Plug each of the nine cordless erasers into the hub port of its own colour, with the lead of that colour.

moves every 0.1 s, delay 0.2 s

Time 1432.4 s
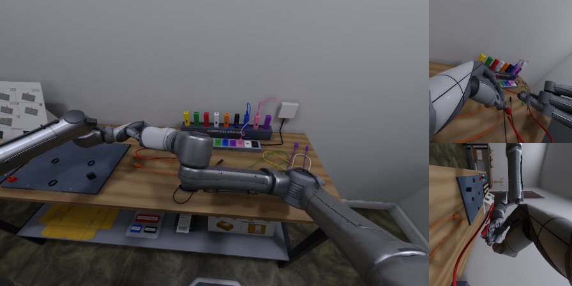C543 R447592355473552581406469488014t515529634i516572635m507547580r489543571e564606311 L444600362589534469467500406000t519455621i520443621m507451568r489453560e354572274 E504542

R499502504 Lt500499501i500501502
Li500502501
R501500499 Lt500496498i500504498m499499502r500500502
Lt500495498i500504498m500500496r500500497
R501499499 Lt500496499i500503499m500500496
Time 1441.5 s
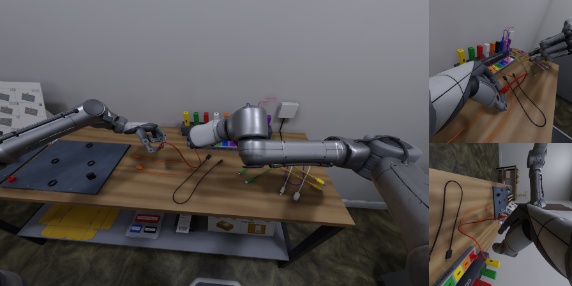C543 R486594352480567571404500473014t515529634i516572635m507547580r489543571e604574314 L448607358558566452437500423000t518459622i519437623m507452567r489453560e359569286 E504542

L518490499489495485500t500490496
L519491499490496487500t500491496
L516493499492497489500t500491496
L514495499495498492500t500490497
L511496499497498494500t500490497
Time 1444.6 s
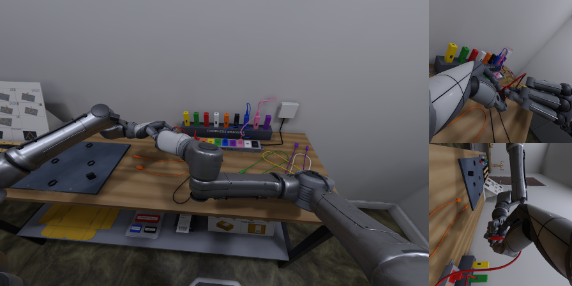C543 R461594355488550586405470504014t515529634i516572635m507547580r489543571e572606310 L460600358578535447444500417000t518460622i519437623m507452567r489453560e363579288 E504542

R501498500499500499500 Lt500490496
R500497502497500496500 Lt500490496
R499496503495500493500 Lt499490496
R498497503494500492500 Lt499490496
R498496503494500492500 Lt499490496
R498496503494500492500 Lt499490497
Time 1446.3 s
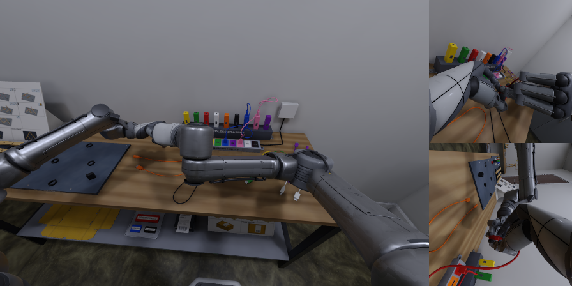C543 R460593357497562578401487506005t516535634i517566635m507547580r489543571e569592319 L460601358578535447444500417000t518460622i519437623m507452567r489453560e363579288 E504542

Rt501505500i501495500 Lt499490496
Rt500501499i500499499 Lt499490496
Rt501509497i501491497m500500499r500500499 Lt499491497
Rt502518493i503483493m500500496r500500497 Lt499491497
Rt502523491i503479491r500500497 Lt499490496
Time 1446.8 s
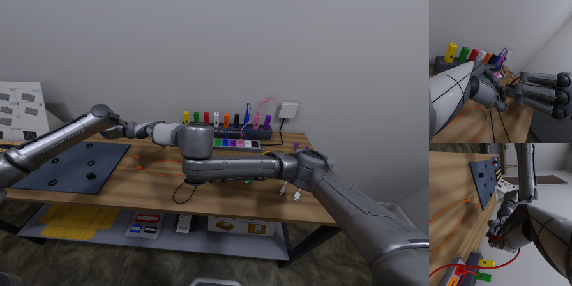C543 R460593357497562578401487506000t517538634i517563635m507547580r489543571e569592319 L460601358578534447444500417000t518460622i519437623m507452567r489453560e363579288 E504542

Rt502522491m500500497r500500497 Lt499490496
Rt502522492m500500497r500500497 Lt499490496
Rt502521492m500500497r500500497 Lt499490496
Rt502521492m500500497r500500497 Lt499495499i501505498
Rt502522492m500500497r500501497 Lt500501500i500501500
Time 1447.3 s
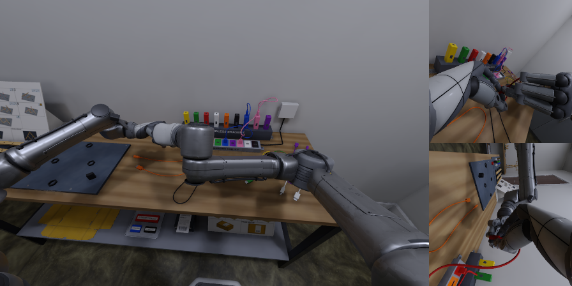C543 R460594357497562578401487506000t517539634i517561635m507547575r489543566e569592319 L460600358578535447444500417000t518460622i519438623m507452567r489453560e363579288 E504542

Rt502522492m500500497r500501497 Li500499500
Rt502522492m500500497r500501497
Rt502521491m500500497r500501498 Lt500500499i500499500
Rt502521491i504479491m500501497 Lt500501500i500499500
Rt502521491r500502499 Lt499505500i499495500m500500501
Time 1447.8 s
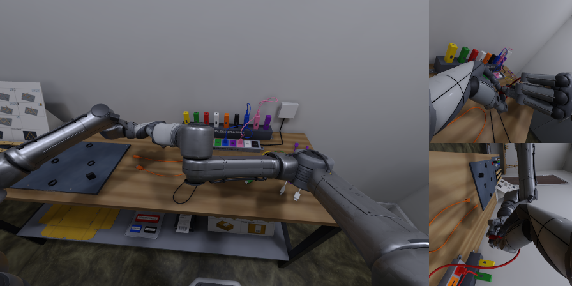C543 R460594357497562578401487506000t517540634i517562635m507547570r489545562e569592319 L460600358578535447444500417002t518462622i519436623m507452567r489453560e363579288 E504542

Rt502521492 Lt499510500i499491500m500501506r500502505
Rt502521492 Lt499508500i499493500m500502508
Rt502521492 Lm500502508r500501506
Rt502521492 Lt500501500m499500506r500501506
Rt502521492 Lm499499504r500501505
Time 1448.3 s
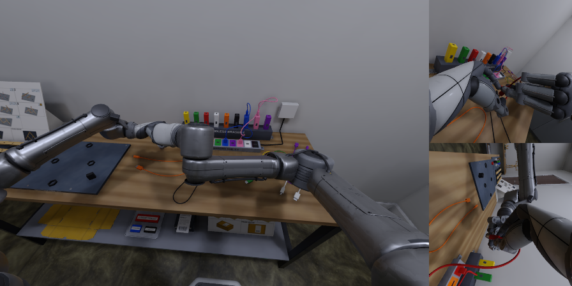C543 R460593357497562578401487506000t517540634i517561635m507548568r489547560e569592319 L460601358578535447444500417014t516471622i518428623m507453574r489455565e363579288 E504542

Rt502521492 L497497501r500501504
Rt502521492 L491495505m500500502
Rt501521492 L483491507i500501500
Rt501521492 L475488506
R504495502t501521492 L474488501
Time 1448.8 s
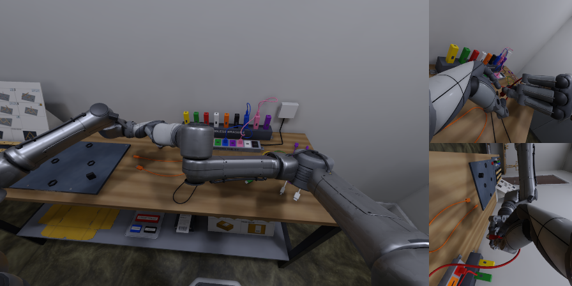C543 R460593357497562578401487506000t517539634i517561635m507548568r489547560e569592319 L458599359578534447444500417015t516471622i518427623m506453580r489456571e362578288 E504542

R510488507500499499500t501521492 L481491494
R517485518499498499500t501521492 L490495491e495494494
R524486533499498498500t501521492 L497497494
R526490544498497498500t501521492
R526492548498497498500t501521492
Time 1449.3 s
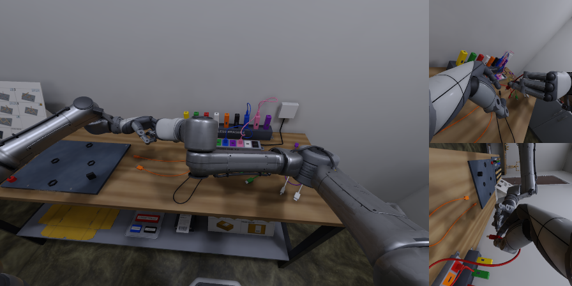C543 R465590362496563578401489504000t517539634i517561635m507548568r489547560e575586321 L448596359578535448444500417014t516471622i518427623m507453580r489456571e360575284 E504542

R525495548499497499500t501521492
R524496548499497498500t501521492
R523499548t501521492
R523499549499498499500t501521492
R523504548499497498500t501521492
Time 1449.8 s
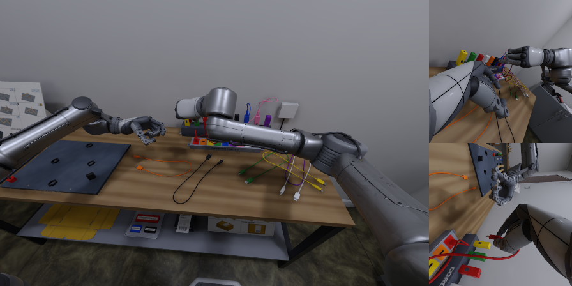C543 R478587390495565576400493500000t517539634i517561635m507548568r489547560e584575322 L448596358578535447444500417014t516471622i518427623m507453580r489456571e359575284 E504542

R522505549499497498500t501521492
R518509544499498498500t501521492
R514511535500498499500t501521492
R509512525500498499500t501521492
R506511516t501521492
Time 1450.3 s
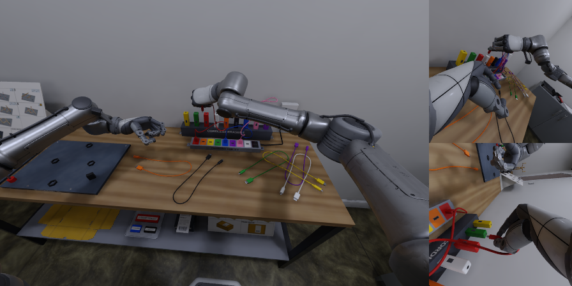C543 R487590412494567574400496496000t517539634i517561635m507548568r489547560e583566324 L448596358578535447444500417014t516471622i518427623m507453580r489456571e359575284 E504542

R503507509t501521492
Rt502522492
R501501499t502522492
Rt502522492
Rt502522491
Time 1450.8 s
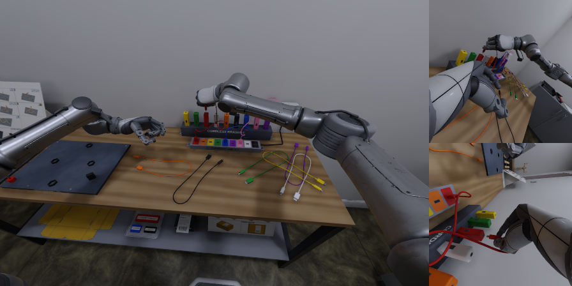C543 R489595418493567574400496494000t517540634i517562635m507548568r489547560e581565324 L448596358578535447444500417014t516471622i518427623m507453580r489456571e359575284 E504542

Rt502522491
Rt502522491
Rt502521492
Rt502521492
R501500498t502521492
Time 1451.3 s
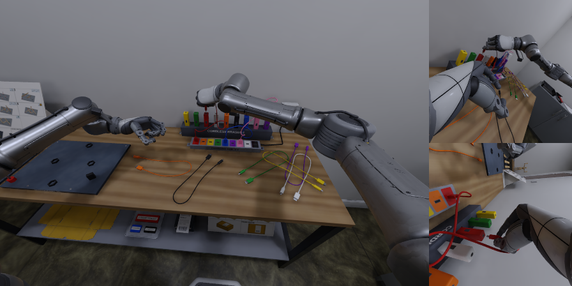C543 R489595418493567574400496494000t517540634i517562635m507548568r489547560e581565324 L448596358578535447444500417014t516471622i518427623m507453580r489456571e359575284 E504542

R501503498499500500500t502521492
R501504498t502521492
R501504499t502522491
R501503499t502522491
R501503498t502521492
R501503498t502521492
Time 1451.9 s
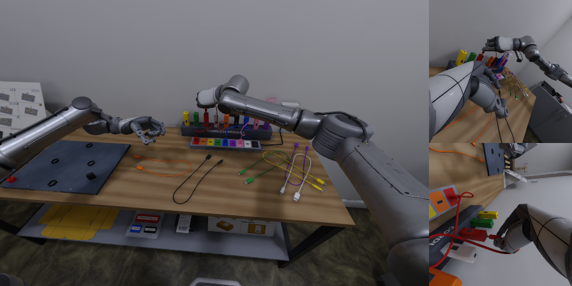C543 R489597418494568573400496495000t517540634i517562635m507548568r489547560e581566324 L448596358578535447444500417014t516471622i518427623m507453580r489456571e359575284 E504542

R501504498t502521492
Rt502521492
R501503499t502521492
Rt502521492
Rt502521492
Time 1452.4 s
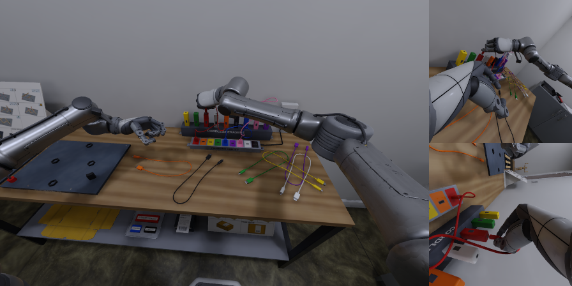C543 R489598418493567574400496494000t517540634i517562635m507548568r489547560e581567325 L448596358578535447444500417014t516471622i518427623m507453580r489456571e359575284 E504542

Rt502522491i504478491
R501503499t503529487i505472486
R501505499t503530486i506471485
R501507500t503530486i506470485
R502509500t503530486
R502510500t503530486
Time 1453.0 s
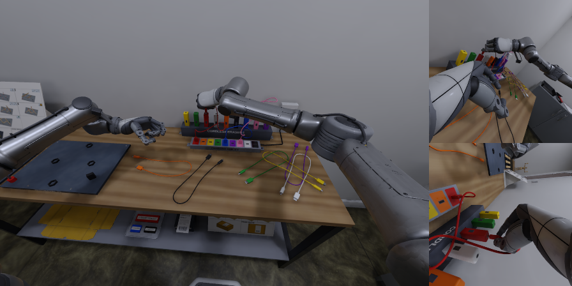C543 R489598419493567574400496494000t517540634i517562635m507548568r489547560e581568325 L448596359578535447444500417014t516471622i518427623m507453580r489456571e359575284 E504542

R502511499t503530486
R502512499t503529486
R502513500t503529486
R502513500t503530486
Rt503530486
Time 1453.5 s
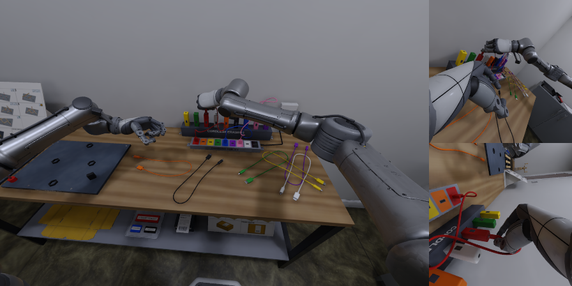C543 R489599419493567574400496494000t517540633i517562635m507548568r489547560e581569325 L448596359578535447444500417014t516471622i518427623m507453580r489456571e359575285 E504542

R501508499t503530486
R501506499t503530486
R501505499t503530486
Rt503530486
Rt503530486
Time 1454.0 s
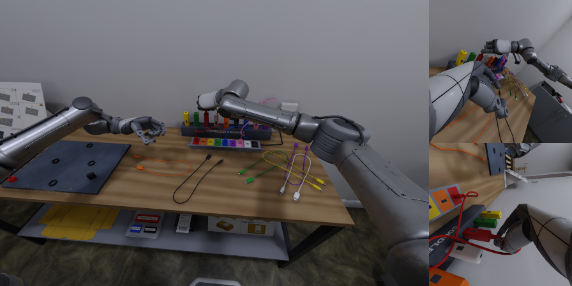C543 R489600419493567574400496494000t517540633i517562635m507548568r489547560e581569325 L448596359578535447444500417014t516471622i518427623m507453580r489456571e359575285 E504542

Rt503530486
Rt503530486
Rt503527488i505473487
R501503498t501513496i502487496 Lt500498500i500502500
R500500497t500499500i499500500 Lt500499500i500500501
R500498497i500501500 Li500501500
R500498497
R501496495t500500499
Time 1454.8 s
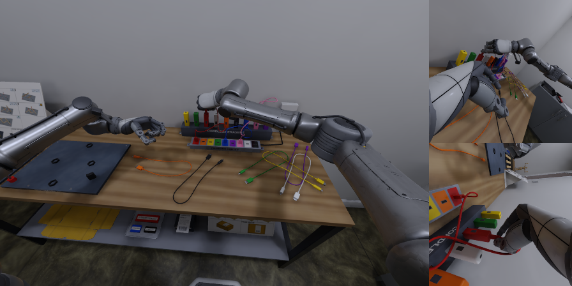C543 R489600418493567574400496494001t517539634i517563636m507548568r489547560e581568324 L448596359578535447444500417013t516470622i518428624m507453580r489456571e359575284 E504542

R501494493t500499500i500501500
R502489488499500500500t499494500i499505499m500500502r500499502
R502485482498499499500t499490500i499510499r500498505
R503482479493497498500t499492500i499507500m500499507r500497507 L492501499502499503500
R502481478487493497500t499496501m500499504r500498507 L481504500504499506500
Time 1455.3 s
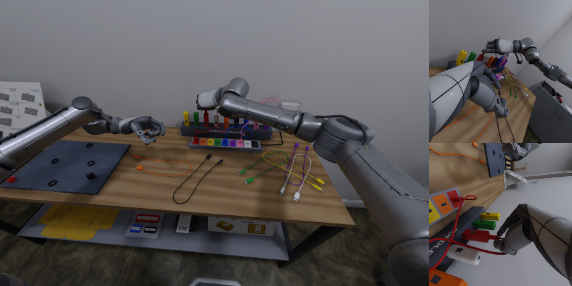C543 R489597415494568573400497495007t516534634i517567635m507548569r489546562e584567323 L448596358578534447444500417013t516470622i518428624m507453580r489456571e359575284 E504542

R502480478483491496500m500499507r500499505 L472507500507498511500
R500482478482490495500m500500506r500500503 L468509500509497514500
R501483480481490495500r500500502 L468509500511497516500
R501484480481490495500 L471509500511497516500
R500485479481490496500m500500501 L475510499510498517500
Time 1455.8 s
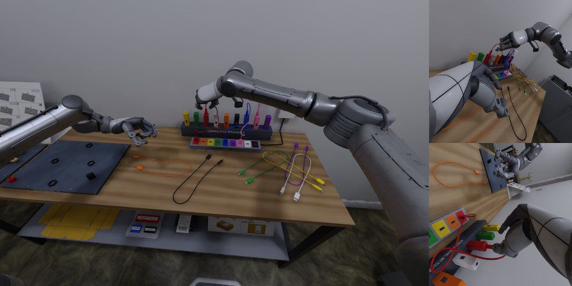C543 R489589404491584554402501482015t515528635i516573635m507547578r489543570e583552325 L436600359572552454447500415013t516470622i518428624m507453580r489456571e355568278 E504542

R499487478481490496500 L479510499510497517500e494478491
R499487478483490496500 L481510499510497517500
R499488478485492496500 L482509499510497517500
R499495474494495498500e501494499 L484510498509497517500
R498504467505499502500 L487511498509497517500
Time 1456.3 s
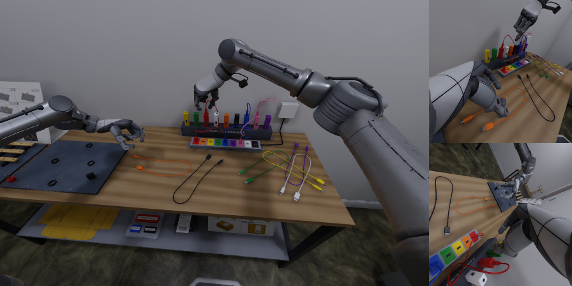C543 R489583393491596525406500465015t515528635i516573635m507547579r489543571e573545327 L423606360555577469451500413013t516470622i518428624m507453580r489456571e351557271 E504542

R499510461513502504500 L489512498509497518500
R498512459516503506500 L491512498509497518500
R496512460518503506500 L491514498509497517500
R495513461518503507500 L492516498509497517500
R496513461518503507500 L493518498509497518500
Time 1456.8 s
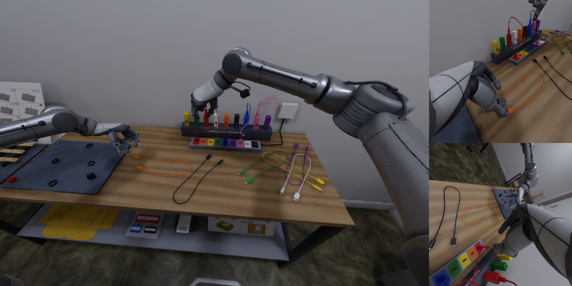C543 R487587376487591539406501466015t515528635i516573635m507547579r489543571e593549322 L415614361530594485456500410013t516470622i518428624m507453580r489456571e350550267 E504542

R497513460518503507500 L495519498508497518500
R497512463516502506500 L498519498507498515500
R497510468513502505500 L500518499506499510500
R497508475510501503500 L500513499503499506500
R498506481508501502500 L500506499
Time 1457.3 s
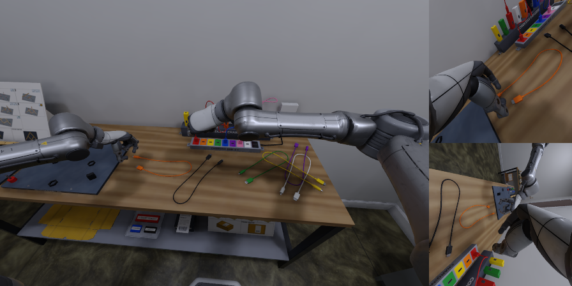C543 R485592359481574565404500471015t515528635i516573635m507547579r489543571e603565317 L411624361503600498460500408013t516470622i518428624m507453580r489456571e349556267 E504542

R499504488
R501502495502501501500
hold
R501499499
L501499499
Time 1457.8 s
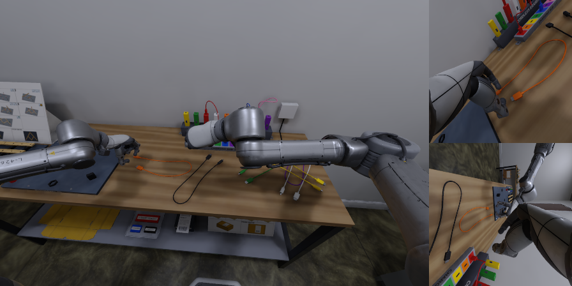C543 R484594352480567572404500473015t515528635i516573635m507547579r489543571e603573315 L410626361500600500461500408013t516470622i518428624m507453580r489456571e350557267 E504542

L505509497501500500500
L511522494501499500500
L511529494
L506526497500499500500
L502519498
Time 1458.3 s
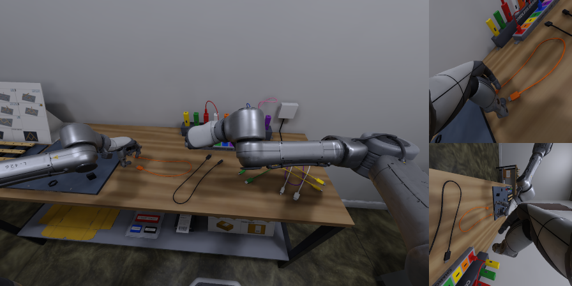C543 R484594352480567572404500473015t515528635i516573635m507547579r489543571e603573315 L413632360500600500461500408013t516470622i518428624m507453580r489456571e350564268 E504542

L501512499
L500507499
L500503499
hold
hold
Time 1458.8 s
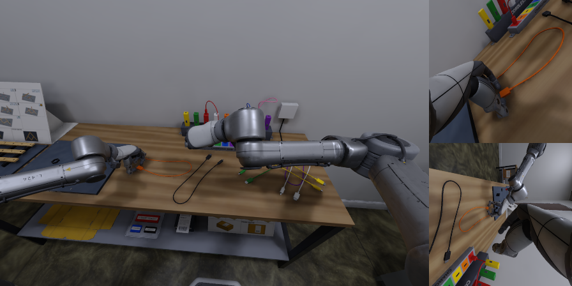C543 R484594352480567572404500473015t515528635i516573635m507547579r489543571e603573315 L414640360500600500462500408013t516470622i518428623m507453580r489456571e351569268 E504542

Lt500498500i500502500
Lt501495500i501504500
hold
Lt501495500i500504501
Lt501495500i500504501
Lt501495500i500504500
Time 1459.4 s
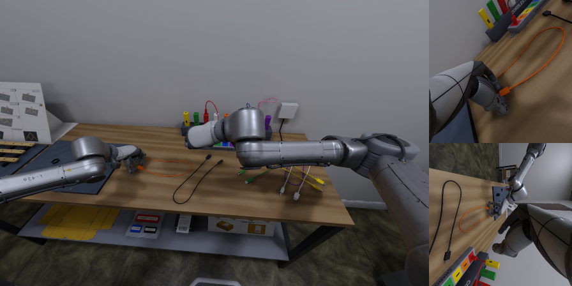C543 R484594352480567572404500473015t515528635i516573635m507547579r489543571e603573315 L414640360500600501462501408006t517465622i519432623m507453580r489456571e351569268 E504542

Lt500499500i500501500
Lt500494498i501507497m500500498r500500498
Lt501488495i502512494m500500496r500500497
Lt501485494i502515493r500500497
L501498498t501486494m500500497r500500497
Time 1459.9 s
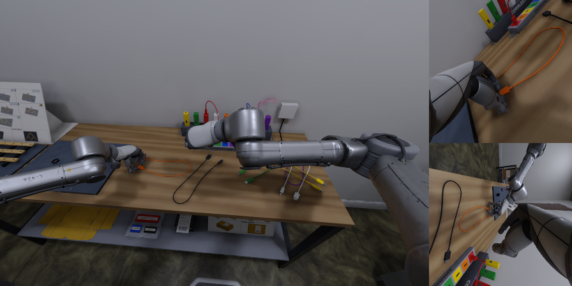C543 R484594352480567572404500473015t515528635i516573635m507547579r489543571e603573315 L413640360500600500462500408002t518462622i519434623m507453578r489456570e351569268 E504542

L501493498t501486495m500500497r500500497
L502485499t501486495m500500497r500500497
L503474500t501486495m500500497r500500497
L505468500499501498500t501486494m500500497r500499497
L506468500496505492500t501486494m500500497r500499497
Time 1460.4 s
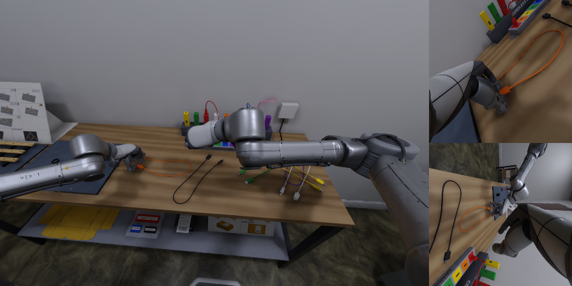C543 R484594352480567572404500473015t515528635i516573635m507547579r489543571e603573315 L414635359500600500462500408002t518462622i518434622m507453573r489456565e350566268 E504542

L505473500493508486500t501486494m500500497r500499497
L505477501492509483500t501486495m500499498
L506479501491508483500t501486495m500499498r500499499
L508481502491509484500t501486495m500499499r499498499
R499499498 L509483502490509484500t501486494m500499499
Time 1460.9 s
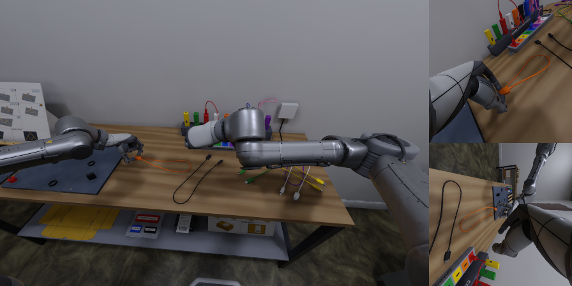C543 R484594352480567572404500473015t515528635i516573635m507547579r489543571e603573315 L417622359521597488451500413002t518462622i518434622m507452569r489455561e350554269 E504542

R494498496500499500500 L510485502489509484500t501486494
R488496493501498500500 L511485502489509484500t501486495
R483494490502498501500 L512487502489509485500t501486495
R479493488503498501500 L513488501488510485500t501486495
R477493488503497502500 L514489502487510486500t501486494
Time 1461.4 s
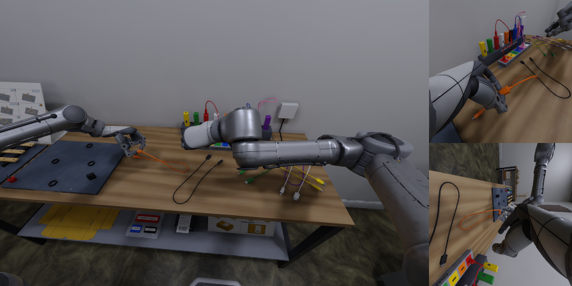C543 R480593350478566572404500471015t515528635i516573635m507547579r489543571e599574317 L423615360542584467438500422003t518462622i518434622m507451568r488453560e353560277 E504542

R477494490504496502500 L514490502487509486500t501486494
R477495491505495502500 L516491502487509487500t501486495
R477496492505494502500 L517491501486509488500t501486495
R477498495505494503500 L519491502486509488500t501486495
R478500499506494503500 L520492502486509488500t501486494
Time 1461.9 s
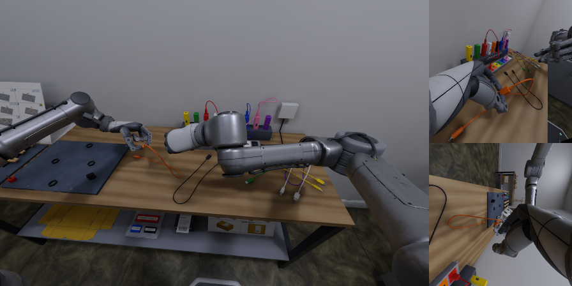C543 R466590345470559575407500463015t515528635i516573635m507547579r489543571e589576320 L432608360553559440425500434003t518462622i518434622m507451568r488453560e362571290 E504542

R480502501506493503500 L523493502485509489500t501486494
R482503504506493503500 L524494501485509490500t501486495
R484505508507493503500 L523494501488508492500t501486495e526511525
R485507511506494503500 L520495501491506494500t501486495e522507521
R486510515505495502500 L515496500493504496500t501486494
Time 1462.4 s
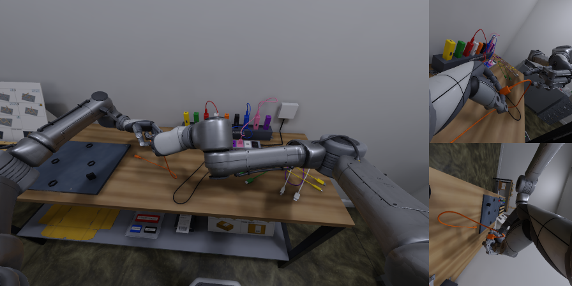C543 R456591347460550577411500454015t515528635i516573635m507547579r489543571e583580321 L441605361551535422416500445003t518462622i518434622m507451568r488453560e374579303 E504542

R487510516504496502500 L512497499495503497500t501486494
R490509514 Lt501486495
R493506512 L503498499t501486495
R495505509 Lt501486495
R496504506 Lt501486495
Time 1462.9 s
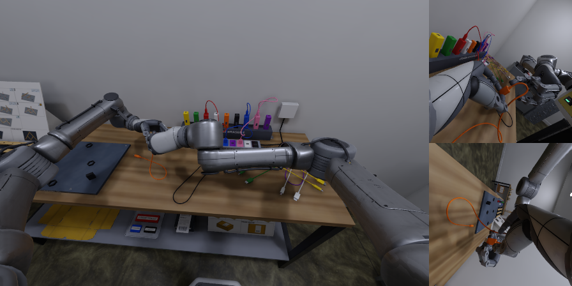C543 R449596355455545577414500449015t515528635i516573635m507547579r489543571e579582321 L446603361549527417414500449003t518462622i518434622m507451568r488453560e379580307 E504542

R498503504 Lt501486495
R499501503 Lt501486495
Lt501486495
Lt501486495
Ri500500501 Lt501486495
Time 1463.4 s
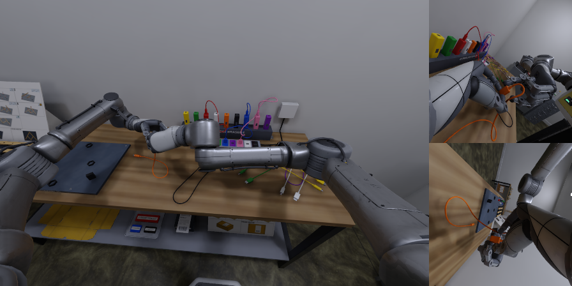C543 R448597358454545577414500449015t515528635i516573635m507547579r489543571e577583321 L446603361549527417414500449003t518462622i518434622m507451568r488453560e379580307 E504542

Lt501486495
Ri500499500 Lt501486495
Lt501486495
Lt501486495
Lt501486495
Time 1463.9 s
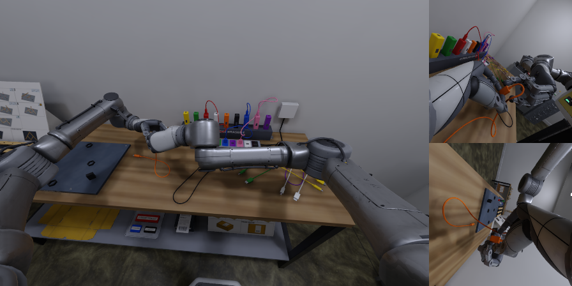C543 R448597358455545577414500449015t515528635i516573636m507547579r489543571e577583321 L446603361549527417414500449003t518462622i518434622m507451568r488453560e379580307 E504542

R500499500t500503500i500497500 Lt501486495
R499498502499500497500t501506500i500494500 Lt501486495
R497497505498501494500t501506500 Lt501486495
R498496505499501494500t501505500i501493500 Lt501486495
Rt501505500i501494500 Lt501486495
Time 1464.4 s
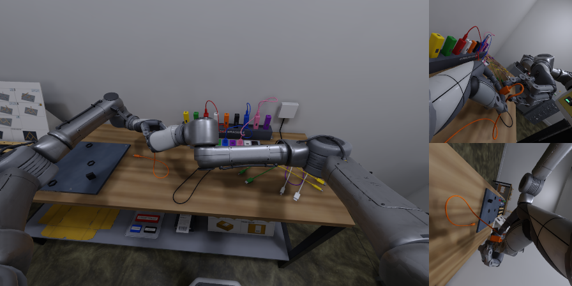C543 R447597359458549576414504450007t516534635i516567636m507547580r489543571e576578323 L446603361549527417414500449003t518462622i518434623m507451568r488453560e379580307 E504542

Rt500500499i501494500 Lt501486495
Rt501513496i502486495m500500499r500500499 Lt501486495
Rt503528490i505473488m500500497r500500497 Lt501486495
Rt505539483i508463480m500500496 Lt501486495i503514494
Rt505538483r500500497 Lt501486495
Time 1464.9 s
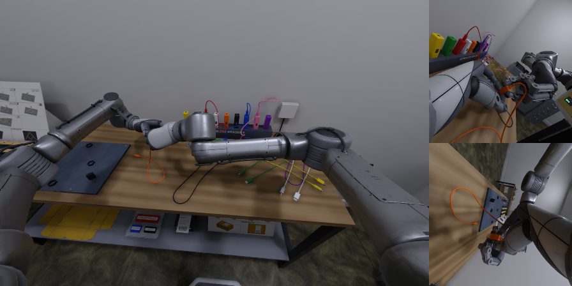C543 R447597360458549576414505450003t516536634i517563636m507547578r489543570e575575324 L446603361549527417414500449002t518461622i518434623m507451568r488453560e379580307 E504542

Rt505537483m500500497r500500497 Lt501486495
Rt505537483m500500497r500500497 Lt501486495
Rt505537483m500500497r500500497 Lt501486494
Rt505537482m500500497r500501497 Lt501486494
Rt505537482m500500497r500501497 Lt501486494
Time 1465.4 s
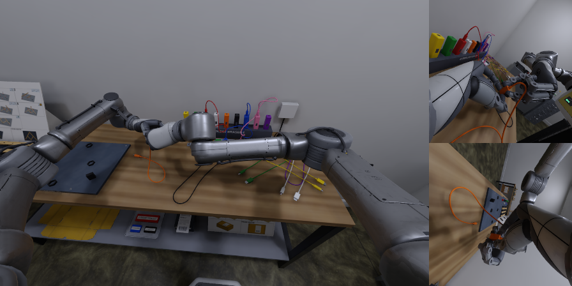C543 R447597360458549576414505450002t516537634i517563636m507548573r489544564e575575324 L446603361549527417414500449002t518461622i520434623m507451568r488453560e379580307 E504542

Rt505537483m500500497r500501497 Lt501486495
Rt505537483m500500497r500501498 Lt501486495
Rt505537483m500500497
Rt505537483m500501497r500502499
Rt505537483
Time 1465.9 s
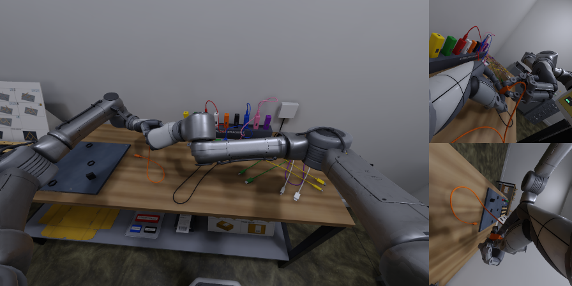C543 R447597360458549576414505450003t516537634i517563636m507548570r489545561e575575324 L446603361549527417414500449002t518461622i520434623m507451568r488453560e379580307 E504542

Rt505537483
Rt505537483
Rt505537483
Rt505537483
Rt505537483
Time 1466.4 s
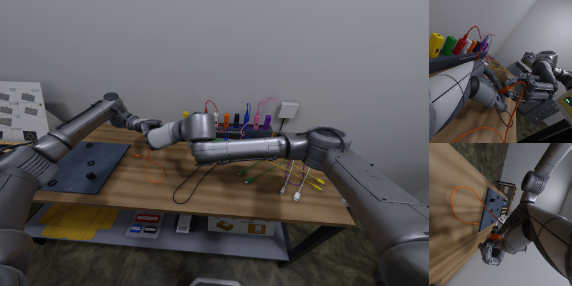C543 R447597360458549576414505450003t516537634i517563636m507549568r489547560e575575324 L446603361549527417414500449002t518461622i520434623m507451568r488453560e379580307 E504542

Rt505537483
Rt505537483
Rt505537483 Lt502488496i501513495
Rt505537483 Lt501495498i500505498
Rt505537483 Lt500501500i501500500
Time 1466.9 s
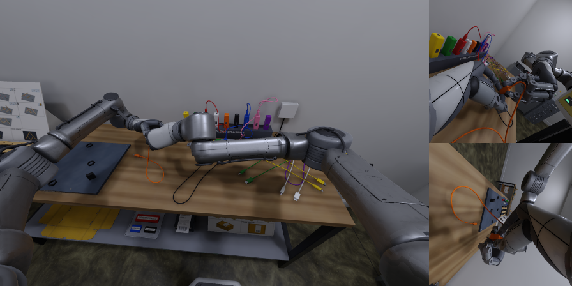C543 R447597360458549576414505450003t516537634i517563636m507549568r489547560e575575324 L446603361549527417414500449002t518461622i519434623m507451568r488453560e379580307 E504542

Rt505537483 Li501499500
Rt505537483
Rt505537483 Lt500501500i500499500
Rt505537483 Lt500502500i500498500
Rt505538483 Lt499507500i499494500m500501502r500501502
